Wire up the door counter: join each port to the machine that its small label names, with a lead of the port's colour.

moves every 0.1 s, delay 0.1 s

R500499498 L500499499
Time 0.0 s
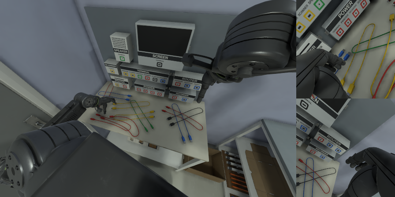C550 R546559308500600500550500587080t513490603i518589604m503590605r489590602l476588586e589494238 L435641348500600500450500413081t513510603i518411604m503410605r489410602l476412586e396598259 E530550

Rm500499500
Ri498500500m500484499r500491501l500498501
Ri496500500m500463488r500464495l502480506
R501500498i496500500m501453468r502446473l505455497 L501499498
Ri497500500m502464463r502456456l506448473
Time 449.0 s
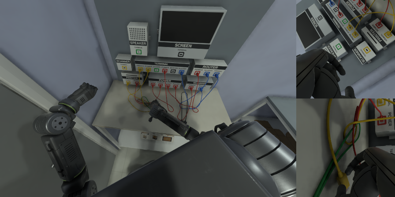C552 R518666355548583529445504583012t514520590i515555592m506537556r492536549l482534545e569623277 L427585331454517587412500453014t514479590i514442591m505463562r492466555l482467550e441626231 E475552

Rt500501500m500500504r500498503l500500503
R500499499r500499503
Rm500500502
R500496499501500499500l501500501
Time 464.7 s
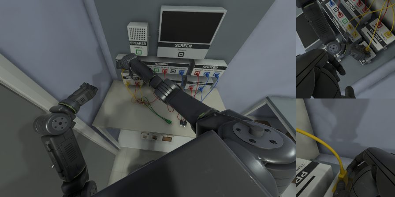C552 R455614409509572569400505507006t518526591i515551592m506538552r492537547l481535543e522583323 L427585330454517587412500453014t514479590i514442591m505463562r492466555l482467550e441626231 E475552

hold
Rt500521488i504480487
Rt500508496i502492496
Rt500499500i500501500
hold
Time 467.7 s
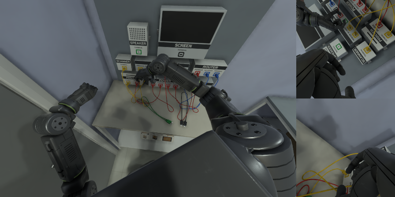C552 R493610363496599512409491539014t514521591i514559592m506536563r492534555l482533550e576590317 L427585330454517587412500453014t514479590i514442591m505463562r492466555l482467550e441626231 E475552

R556525473487528511500e559495455
R557525473487528510500e557487453
R557524473488528510500
R556524473488527510500
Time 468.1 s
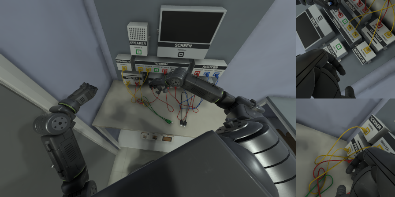C552 R512619354484599500429489569014t514521591i514559592m506536563r492534555l482533550e597588302 L427585330454517587412500453014t514479590i514442591m505463562r492466555l482467550e441626231 E475552

R552523473488526510500e541466457
R548522474489524510500e529488450
R547523474490525509500e518513438
R548525473490527508500
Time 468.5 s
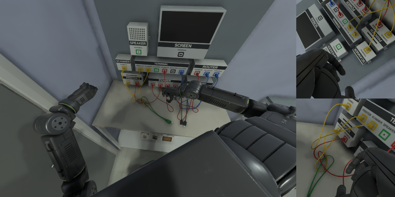C552 R530627345470595493454492589014t514521591i514559592m506536563r492534555l482533550e613578286 L427585331454517587412500453014t514479590i514442591m505463562r492466555l482467550e440626231 E475552

R543528472492530506500
R533531471493531503500
R520534471496532500500
R510536472497532498500
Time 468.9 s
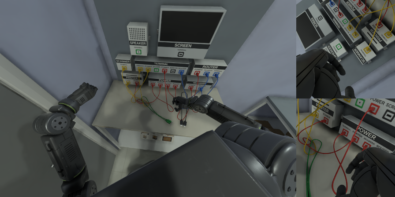C552 R543636336461592496488499599014t514521591i514559592m506536563r492534555l482533550e614588261 L427585331454517587412500453014t514479590i514442591m505463562r492466555l482467550e440626231 E475552

R503536472499533496500
R499536472499533496500
R498535472499532496500
R497535473499531496500e437529454
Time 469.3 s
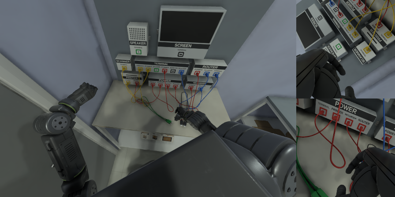C552 R545649327466593509527501596014t514521591i514559592m506536563r492534555l482533550e599605239 L427585331454517587412500453014t514479590i514442591m505463562r492466555l482467550e440626232 E475552

R498531476499528496500e451518467
R497526480499523497500e467510479
R498517487500515498500e482505490
hold
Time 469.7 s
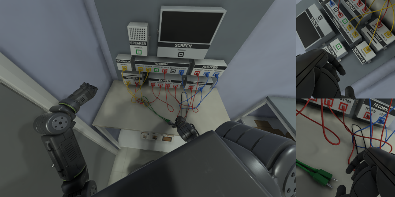C552 R545660320474595518557500582014t514521591i514559592m506536563r492534555l482533550e581613226 L427585331454517587412500453014t514479590i514442591m505463562r492466555l482467550e441626232 E475552

R500502497
hold
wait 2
R500500499 L500498499
Re498497501 L500495499e500496500
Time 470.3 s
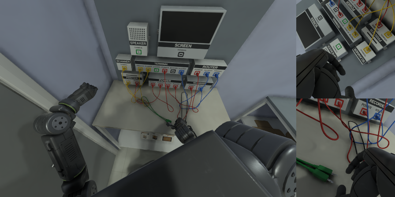C552 R545661319475595519560499580014t514521591i514559592m506536563r492534555l482533550e579613225 L427585331454517587412500453014t514479590i514442591m505463562r492466555l482467550e441626232 E475552

R500501500e497493501 L500491499e500491500
Re496489501 L500486499e500486499
Re496485501 L500483499e500483499
Re495482501 L500480499e500480499
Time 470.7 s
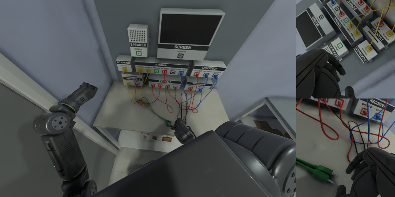C552 R545665319475595519560499580014t514521591i514559592m506536563r492534555l482533550e578615225 L427585331454517587412500453014t514479590i514442591m505463562r492466555l482467550e441626232 E475552

Re494480501 L500477499e501477499
Re494480502 L500476498e501476499
Re494480502 L500475498e500476499
Re494480503 L500476499e500476499
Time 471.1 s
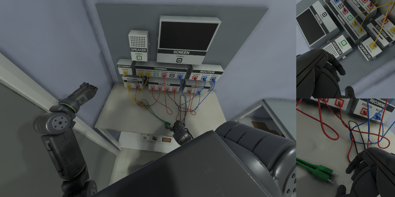C552 R545673319475595519559499580014t514521591i514559592m506536563r492534555l482533550e577616225 L427585331454517587412500453014t514479590i514442591m505463562r492466555l482467550e441627232 E475552

R500499499e494482503 L500477499e500477500
Re494484503 L500480499e500480500
Re495487502 L500483499e500484500
R500498499e496490502 L500487499e500487500
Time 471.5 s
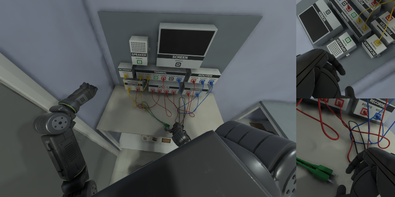C552 R545680319475595519559499580014t514521591i514559592m506536563r492534555l482533550e574617226 L427585331454518587412500453014t514479590i514442591m505463562r492466555l482467550e441626232 E475552

R500498499e498493501 L500491499e500492500
hold
hold
hold
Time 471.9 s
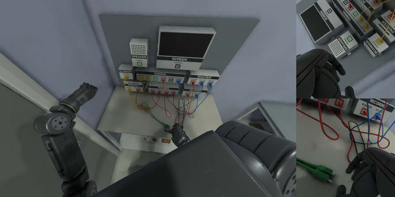C552 R545683319475595519559499580014t514521591i514559592m506536563r492534555l482533550e573617227 L427585331454517587412500453014t514479590i514442591m505463562r492466555l482467550e441626232 E475552

R491503501499500500500e501503507
R484508502499499500500e502505513
R483512501e502505515
R489512500e503504512
R494511497500499500500e503502508
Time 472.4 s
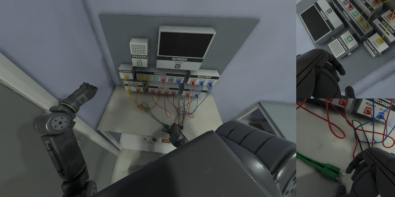C552 R541685319475595518559500581014t514521591i514559592m506536563r492534555l482533550e574618230 L427585331454517587412500453014t514479590i514442591m505463562r492466555l482467550e441626232 E475552

R496508496e504501506
R498505496 L501499498
R499502498
hold
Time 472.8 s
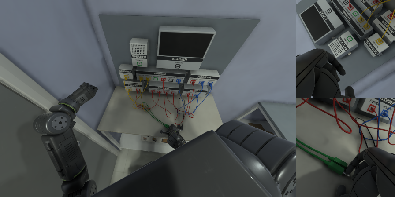C552 R539689318475595518558500581014t514521591i514559592m506536563r492534555l482533550e575619232 L427585331454517587412500453014t514479590i514442591m505463562r492466555l482467550e441626232 E475552

hold
hold
Ri500499499
Rt500505500i501495500
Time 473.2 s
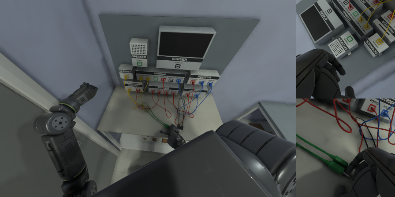C552 R539689318475595518558500581014t514521591i514558592m506536563r492534555l482533550e575619232 L427585331454517587412500453014t514479590i514442591m505463562r492466555l482467550e441626232 E475552

hold
R500501499i500495500
Ri500495500
Rt500501500i500495500
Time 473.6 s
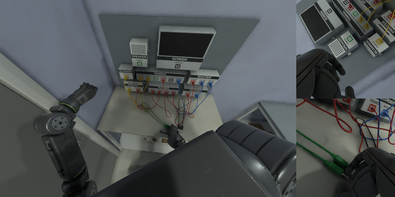C552 R539689318475595518558500581007t514525591i515553592m506536563r492534555l482533550e575619232 L427585331454517587412500453014t514479590i514442591m505463562r492466555l482467550e441626232 E475552

R500500499t500502500i500495500
Rt500503500i500495500
Rt500503500i500495500
Rt500503500i501495500
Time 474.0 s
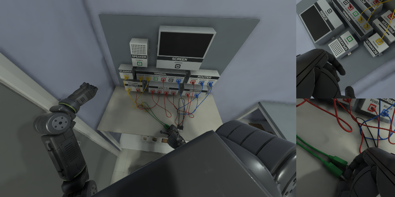C552 R539689318475595518558500581002t514528591i515547592m506536563r492534555l482533550e575619232 L427585331454517587412500453014t514479590i514442591m505463562r492466555l482467550e441626232 E475552

Rt500504500i501496500
Rt500504499
Rt500500499i500499499
Rt500502498i500497497m500500499r500500499
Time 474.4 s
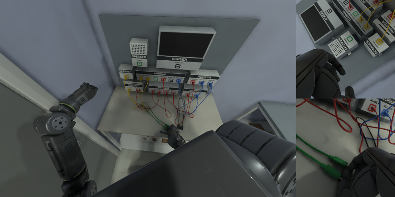C552 R539689318475595518558500581000t514531591i516544592m506536563r492534555l482533550e575619232 L427585331454517587412500453014t514479590i514442591m505463562r492466555l482467550e441626232 E475552

Rt501504497i501494496m500500497r500500497l500500498
Rt501506497
R501499496500499500500m500500497
R501499490500496500500t501506498i501494497m500500497r500500498l501500498
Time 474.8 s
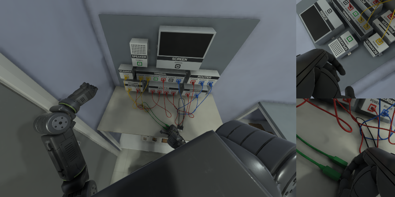C552 R539689318475595518558500581000t515531590i517542591m506536560r492534553l482533548e575619232 L427585331454517587412500453014t514479590i514442591m505463562r492466555l482467550e441626232 E475552

R502499485500494500500r500500498
R502500483500493500500m500500497r500500498l500500498
R502500486500495500500r500500498l500500498
R501500492500497500500
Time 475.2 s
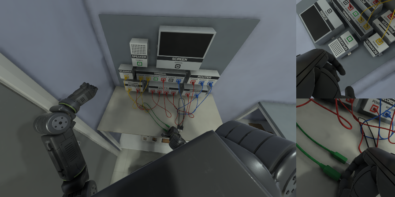C552 R540689314474595516553500585000t515531590i516542591m506537557r492534551l482533546e578617230 L427585331454517587412500453014t514479590i514442591m505463562r492466555l482467550e441626232 E475552

Rm500500498r500500498l500500498
hold
hold
Rm500501498r500501499l500501499
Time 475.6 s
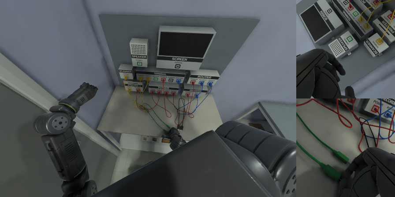C552 R540689313474595516551500586000t515531590i516542591m506537554r492534549l482533544e579616229 L427585331454517587412500453014t514479590i514442591m505463562r492466555l482467550e441626232 E475552

hold
hold
hold
Rr499501499l500501499
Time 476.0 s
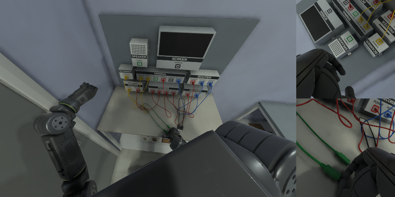C552 R540689313474595516551500586000t515531590i516542591m506538553r492535548l482534543e579616229 L427585331454517587412500453014t514479590i514442591m505463562r492466555l482467550e441626232 E475552

hold
Rt500503499i500497499r500501500
Rt500499500i500501500r501499501l500499501
hold
Rt500498500i500502500
Rt500497500i500503500
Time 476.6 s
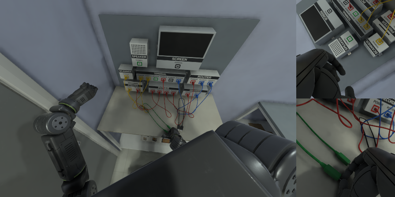C552 R540689313474595516551500586000t515531590i516543591m506538553r492534548l482534543e579616229 L427585331454517587412500453014t514479590i514442591m505463562r492466555l482467550e441626232 E475552

Rt500495500i499504500
Rt499491500i498511500m500499504r500500502l500500502
Rt500494500m500498506r499501504l500500503
Rt500498500m499499507r499500504
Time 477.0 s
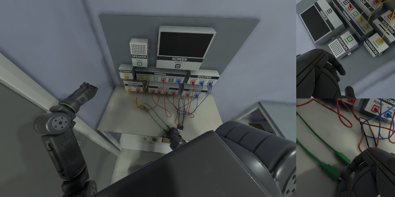C552 R540689313474595516551500586004t515525590i515548591m506537553r492534549l482534544e579616229 L427585331454517587412500453014t514479590i514442591m505463562r492466555l482467550e441626232 E475552

Rm499500505l501498503
Ri500501500m500501504r500500502l501499503
Rr500500502
R498496500500501500500
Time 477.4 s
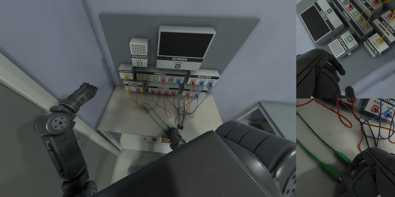C552 R540689313474595516551500586010t515523590i514555592m505536561r492534553l482532548e579616229 L427585331454517587412500453014t514479590i514442591m505463562r492466555l482467550e441626232 E475552

R495490501500503500500r500500501l500500501
R492488502500505500500r500500501l500500501e495503501
R491490503500505500500e495504503
R492494502500504500500r500499501e496503504
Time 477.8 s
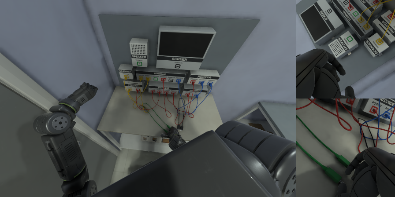C552 R539687313474595516554500584010t515523590i515555592m506537562r492534555l482533550e578616229 L427585331454517587412500453014t514479590i514442591m505463562r492466555l482467550e441626232 E475552

Re498502503
hold
hold
hold
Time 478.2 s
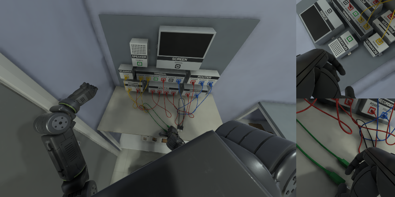C552 R537685314475595517557500582010t515523590i515555592m506537562r492533556l482533550e577617230 L427585331454517587412500453014t514479590i514442591m505463562r492466555l482467550e441626232 E475552

R498500502499504499500e496504505
R495500504498509498500e493507511
R492500506497513497500e489511517
R492500506497514496500e487511519
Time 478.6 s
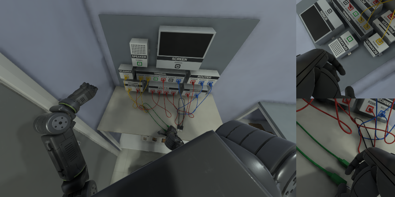C552 R536686315477596517562501579010t515523590i515555592m506537562r492533556l482533550e576618232 L427585331454517587412500453014t514479590i514442591m505463562r492466555l482467550e441626232 E475552

R493503506498512496500e486510515
R495505504498508497500
R498508502
R500509500e499503508
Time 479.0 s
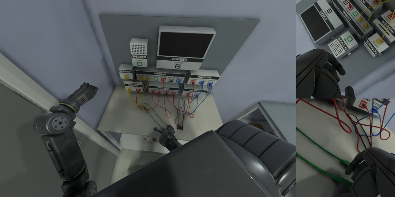C552 R534687317483597517572500570010t515523590i515555592m506537562r492533556l482533550e571622237 L427585331454518587412500453014t514479590i514442591m505463562r492466555l482467550e441626231 E475552

R500507499500501500500e503501506
hold
hold
hold
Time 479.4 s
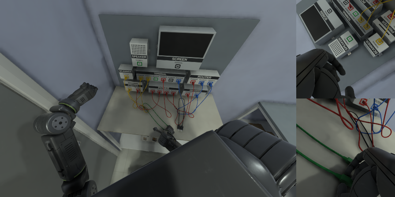C552 R534689317484597517573500569010t515523590i515555592m506537562r492533556l482533550e571622239 L427585331454517587412500453014t514479590i514442591m505463562r492466555l482467550e441626232 E475552

hold
Rt500505500i500495500
hold
Ri501495500
Ri501495500
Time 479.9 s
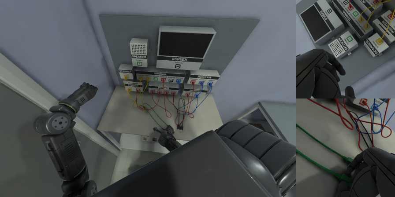C552 R534689317484597517572500569004t515527590i515551592m506537562r492533556l482533550e571622239 L427585331454517587412500453014t514479590i514442591m505463562r492466555l482467550e441626232 E475552

Ri501495500
Rt500497500i500499500
Rt501508495i501491494m500500499r500500499l500500499
Rt503519489i504483487m500500497r500500497l500500498
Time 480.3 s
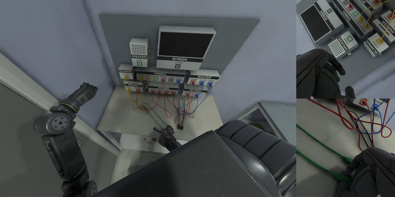C552 R534689317484597517572500569003t514526590i515548592m506537562r492533556l482533550e571622239 L427585331454517587412500453014t514479590i514442591m505463562r492466555l482467550e441626232 E475552

Rt504525483i506479482l501500498
Rm500500497l501500498
Rt504526482i506477481m500500497r500500498l501501498
Rr500500498
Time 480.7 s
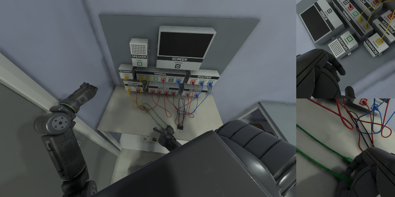C552 R534689317484597517572500569001t515528590i515548591m506537559r492533553l483533548e571622239 L427585331454517587412500453014t514479590i514442591m505463562r492466555l482467550e441626232 E475552

Ri506476480m500500497r500500498l500500498
Ri506476479r500500498l500500498
hold
Rm500500498r500500498l500500498
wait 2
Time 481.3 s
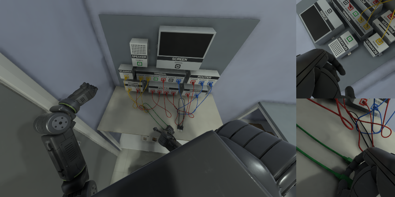C552 R534689317484597517572500569001t515529591i515548592m506537554r492533549l482533544e571622239 L427585331454517587412500453014t514479590i514442591m505463562r492466555l482467550e441626232 E475552

R501501499m500501499r500501499l500501499
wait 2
R500488500500497500500t503523483i506477481m500500499r500501499l500501499
R498477501500494500500t502519487i505480485
R495471503501485501500t501515490i504484489
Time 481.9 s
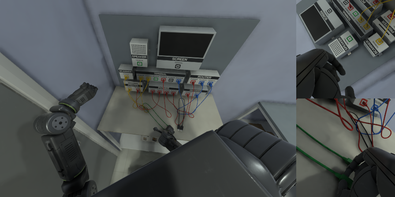C552 R534687317484597517571500570001t516529591i515548592m506538553r492535548l482535543e572622239 L427585331454517587412500453014t514479590i514442591m505463562r492466555l482467550e441626232 E475552

R492476505501477501500t500513492i503486491r499501499
R488481507501471501500t500511494i503488493e535488520
R486486509501469501500t500509494i502489493e535487527
R484491511501468502500t500508495i502490494r500501500e532487533
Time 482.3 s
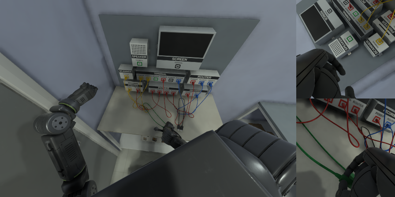C552 R530679319479597512550500587001t515529591i515548592m506538552r491536547l482535542e580619242 L427585331454517587412500453014t514479590i514442591m505463562r492466555l482467550e441626232 E475552

R481495512501468502500t500508496i502491495e528488537
R480498513500468502500t500507497
R479499513500468502500t501507497i500492496
R479499513500468502500
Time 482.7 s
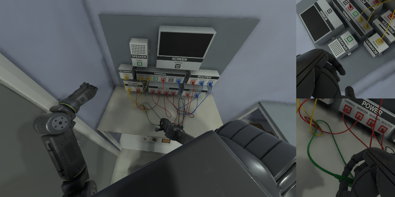C552 R523678323474597504513500599001t514528590i518547592m506538552r491536547l482535542e590615254 L427585331454517587412500453014t514479590i514442591m505463562r492466555l482467550e441626232 E475552

R479499513500468502500
R479499513500468501500t501507497
R479499513499468501500i501493495
R480501513499468502500
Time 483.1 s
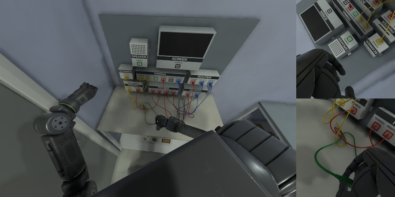C552 R516677328474596493475500597002t514528590i515547592m506538552r491536547l482535542e594610270 L427585331454517587412500453014t514479590i514442591m505463562r492466555l482467550e441626231 E475552

R482504512499468502500
R485510510499468502500
R487514508499468501500
R491515507499472501500
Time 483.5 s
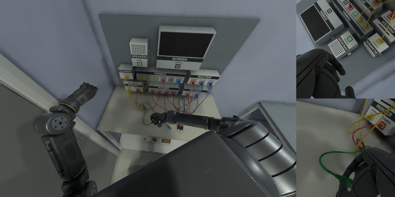C552 R509680331477596482439500580002t514528590i515547592m506538552r491536547l482535542e593603289 L427585331454517587412500453014t514479590i514442591m505463562r492466555l482467550e441626231 E475552

R493513505499477501500
R495512505500481501500
R498512506500485499500e474483534
R499512506501489499500e480496517
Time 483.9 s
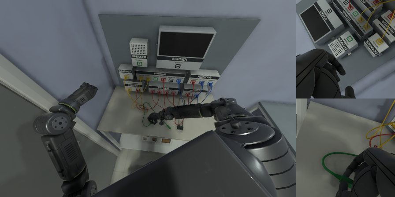C552 R507685332481595475419500559002t514528590i515547592m506538552r491536547l482535542e586595307 L427585330454517587412500453014t514479590i514442591m505463562r492466555l482467550e441626231 E475552

R498511502502493498500
R498508498504496498500
R497504495506498497500e497503500
R498501497508499495500e506512487
